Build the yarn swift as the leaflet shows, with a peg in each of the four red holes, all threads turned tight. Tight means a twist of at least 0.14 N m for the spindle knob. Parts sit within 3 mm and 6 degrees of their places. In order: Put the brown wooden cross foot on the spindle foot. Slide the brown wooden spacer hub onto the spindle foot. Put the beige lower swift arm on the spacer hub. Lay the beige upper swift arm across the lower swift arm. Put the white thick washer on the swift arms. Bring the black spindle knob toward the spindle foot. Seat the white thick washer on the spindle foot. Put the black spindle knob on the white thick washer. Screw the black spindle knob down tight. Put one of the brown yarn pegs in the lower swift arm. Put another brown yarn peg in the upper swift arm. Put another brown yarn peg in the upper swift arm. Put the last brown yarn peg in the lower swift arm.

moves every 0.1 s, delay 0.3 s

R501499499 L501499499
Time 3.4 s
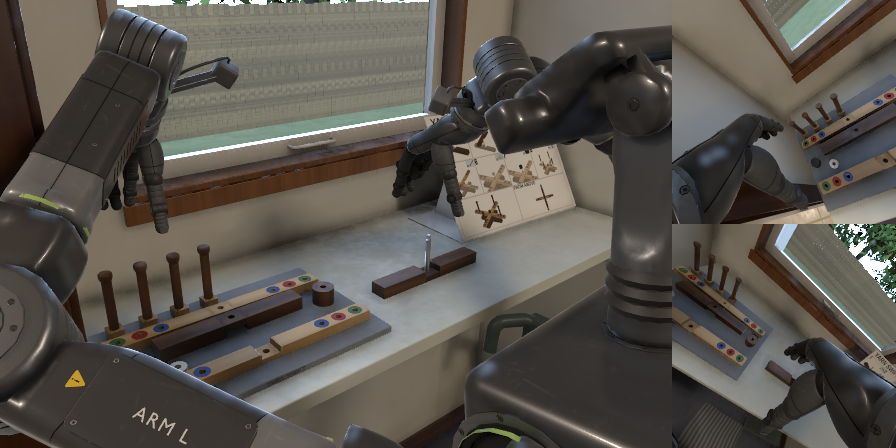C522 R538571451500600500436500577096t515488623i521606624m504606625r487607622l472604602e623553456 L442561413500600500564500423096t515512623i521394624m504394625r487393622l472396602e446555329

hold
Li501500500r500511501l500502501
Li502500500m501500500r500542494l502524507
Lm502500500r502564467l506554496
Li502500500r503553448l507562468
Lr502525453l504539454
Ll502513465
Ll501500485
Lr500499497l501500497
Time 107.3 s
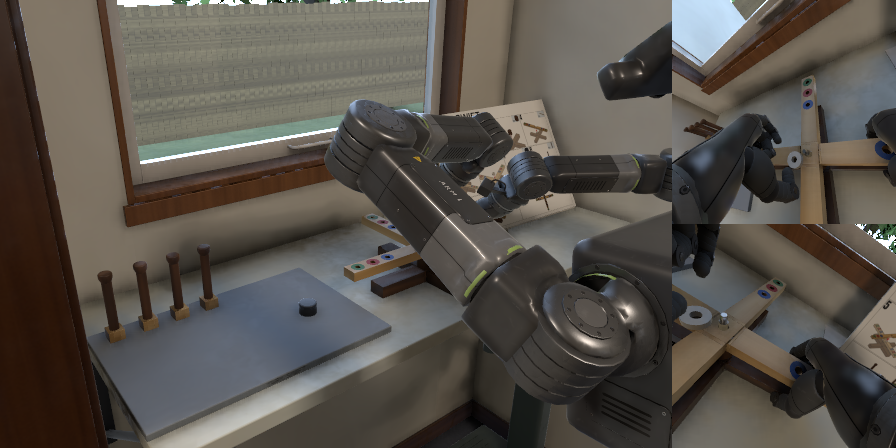C522 R569626519486598489439500579030t515523624i521568625m504568625r488568621l473565609e670580509 L544604497500600500588500453025t516481606i516425607m506456575r490460567l478461560e514544426

L499519499
L500511498
hold
hold
Lt500498500i500503500
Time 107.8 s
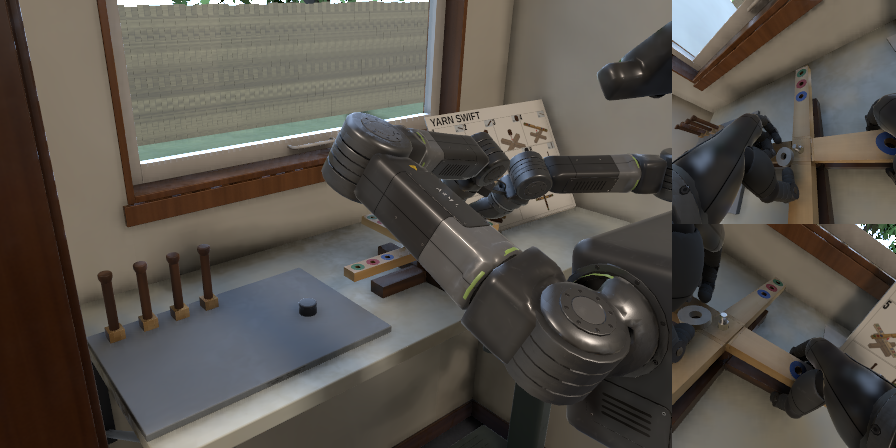C522 R569626519486598489439500579030t515523624i521568625m505568625r488568621l473565609e670580509 L544613497500600500588500453025t516481606i516425607m506456575r490460567l478461560e513548428

Lt501496500i501505500
hold
Li500504500
Li500504501
Lt500498500i500504501
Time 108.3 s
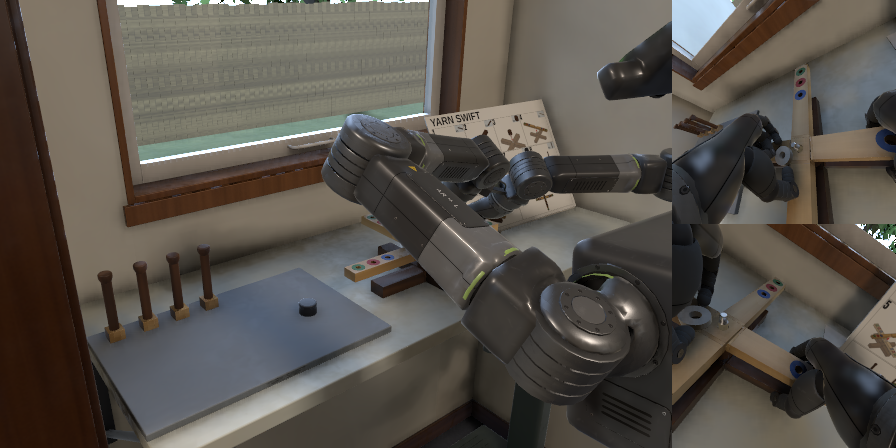C522 R569626519486598489439500579030t515523624i521568625m505568625r488568621l473565609e670580509 L544614497500600500588500453021t517478606i517429607m506456575r490460567l478461560e513549428

Lt500497500i500504501
Lt500496500i500505500
Lt500496500i500505500
Li501505500
Lt500500499i500501499m500500499r500500499l500500499
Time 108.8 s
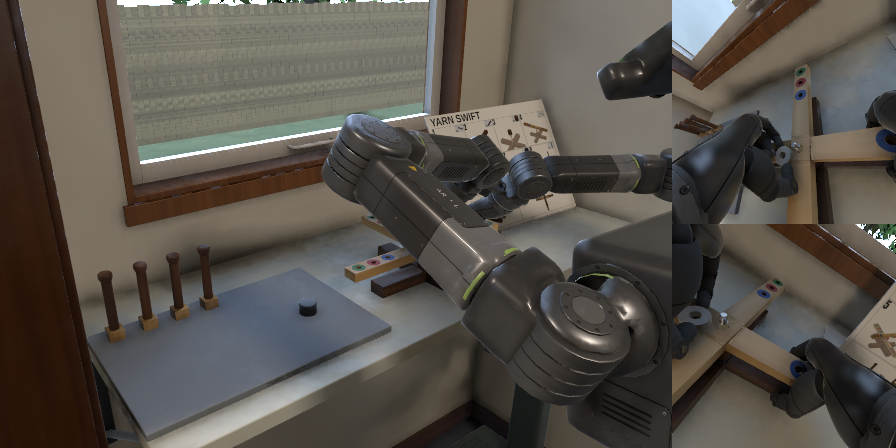C522 R569626519486598489439500579030t515523624i521568625m505568625r488568621l473565609e670580509 L544614497500600500588500453015t517475606i517434608m506456575r490460567l478461560e513549428

L500500499t501498498i501503498m500500497r500500497l501500497
hold
Lt500496499i500504499m500500497r500500497
Lm500500497r500500497l501500497
Lm500500497r500500497
Lm500500497r500500497
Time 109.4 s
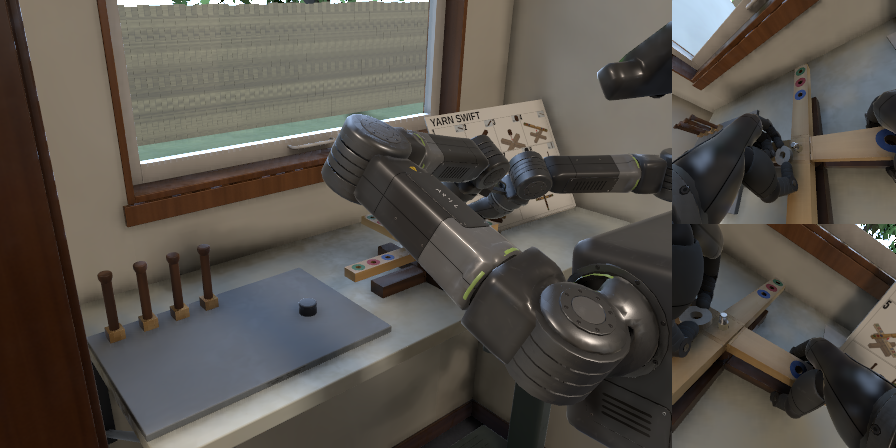C522 R569626519486598489439500579030t515523624i521568625m505568625r488568621l473565609e670580509 L544614497500600500588500453012t518473606i518435607m506456572r490460564l479461558e513549428

Lm500500497r500500497l500500498
L499497499
L499492499m500500497r500499498l500499498
L499486499
L500479498
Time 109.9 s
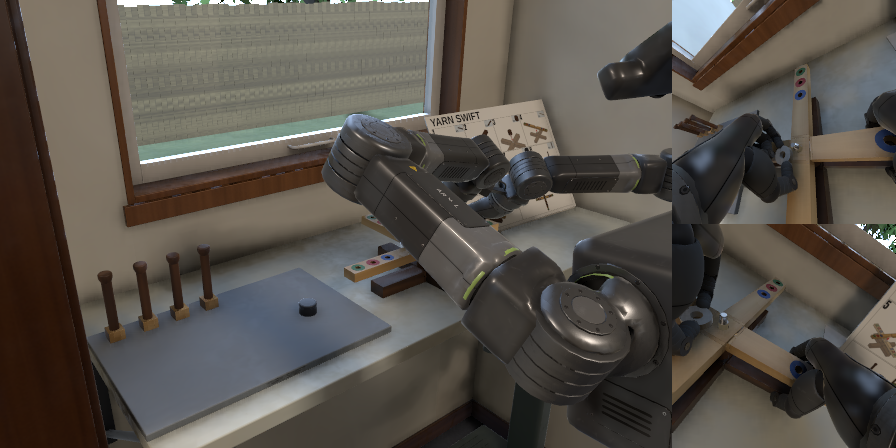C522 R569626519486598489439500579030t515523624i521568625m505568625r488568621l473565609e670580509 L544614497500600500588500453012t518472606i517435608m506456568r490460560l479461554e513549428

L502479501i501505498m500499499r499499499l500499499e505488497
L505484507e510492503
L508492512
L509497514
L507499511
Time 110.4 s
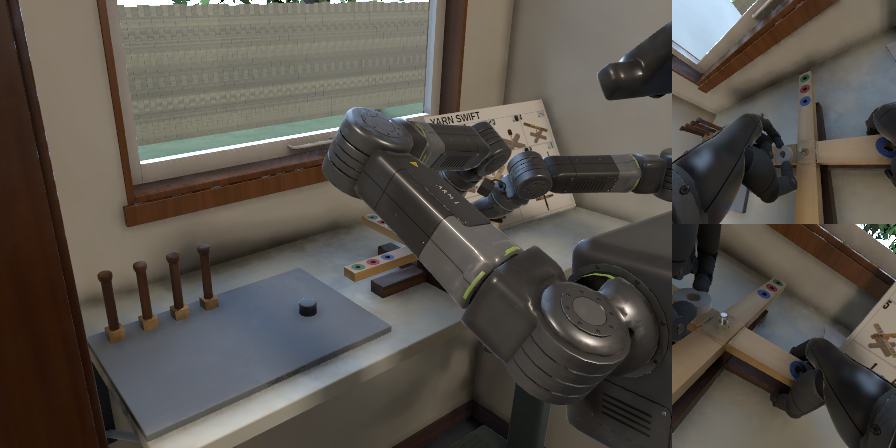C522 R569626519486598489439500579030t515523624i521568625m505568625r488568621l473565609e670580509 L544607497500600500588500453011t517472606i517435608m506456565r490459558l479460552e513546427

hold
L501499500
hold
hold
hold
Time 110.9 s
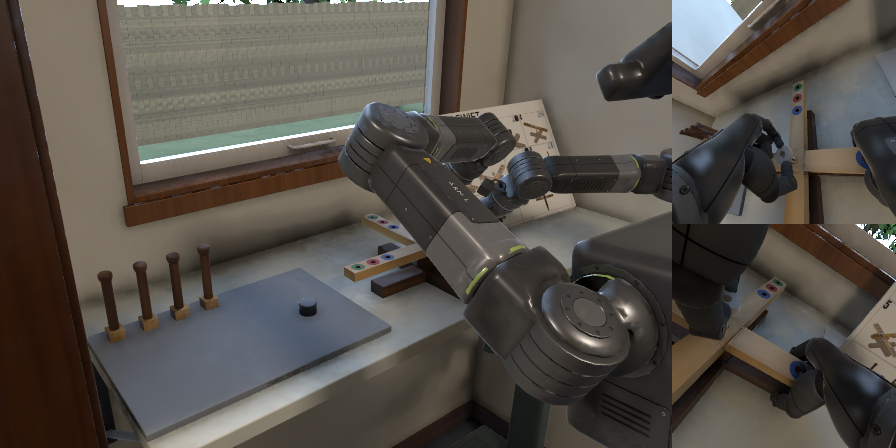C522 R569626519486598489439500579030t515523624i521568625m505568625r488568621l473565609e670580509 L547605503500600500588500453012t518472606i518435608m506455564r490459558l479459552e519546431

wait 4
L500502497
L500506497
L499508497
L499508498
L499508498
L500509499
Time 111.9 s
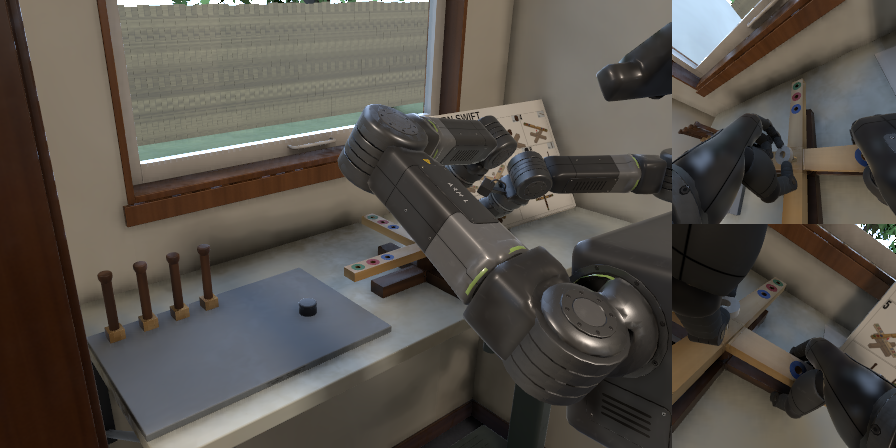C522 R569626519486598489439500579030t515523624i521568625m505568625r488568621l473565609e670580509 L548607502500600500588500453012t518472606i518435608m506455564r490459558l479459552e518546431

L500509499
Rm500491497r500496499 L500509499
hold
hold
hold
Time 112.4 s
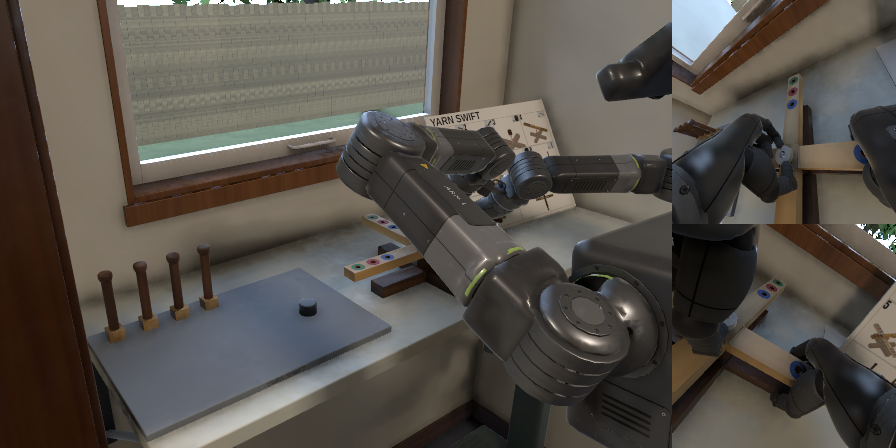C522 R569626519486598489439500579030t515523624i521568625m505568625r488568621l473565609e670580509 L547612502500600500588500453012t518472606i518435608m506455564r490459558l479459552e518549432

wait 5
Lt500499499r500499500
Lt500499500i500502500
Lt500501500i500499500r500501500
Lr500501500
Lt500502500i500498499
Lt500503500i500498499
Lt499506501i499494500m500500501r500500501l500500501
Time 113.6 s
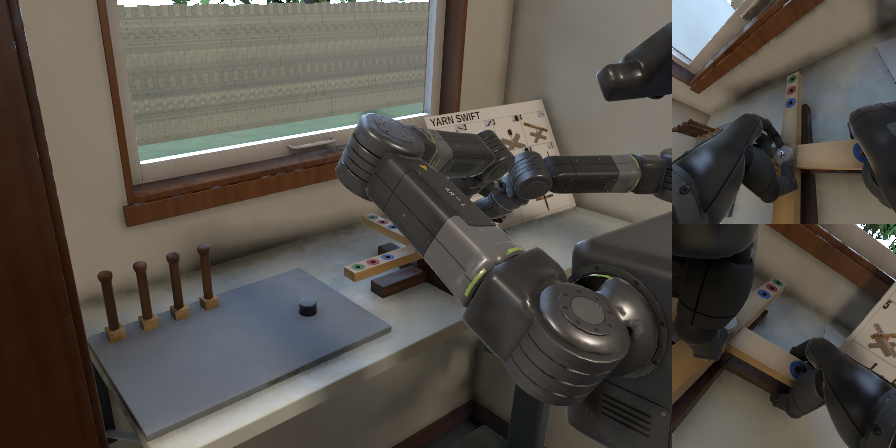C522 R569626519486598489439500579030t515523624i521568625m505568625r488568621l473565609e670580509 L547613502500600500588500453013t518473607i517434608m506455564r490459558l479459552e518550432

Lt499507500i499493500m500501505r500501503l500502503
Lm500500506r500501506l500502505
Lm500500506
Lm500500505r500500504l500500503
L500492498m500501504l500500503
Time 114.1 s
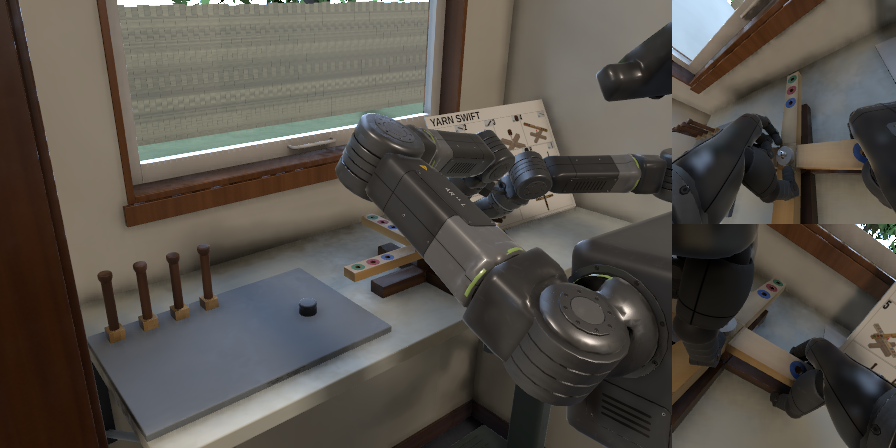C522 R569626519486598489439500579030t515523624i521568625m505568625r488568621l473565609e670580509 L547613502500600500588500453023t517480607i517427608m506456567r490460560l478460554e518550432

L500484498r500500502l501500502
L500474499l501500502
L500470499e504486495
L499472499e504486495
L500479498e503490496
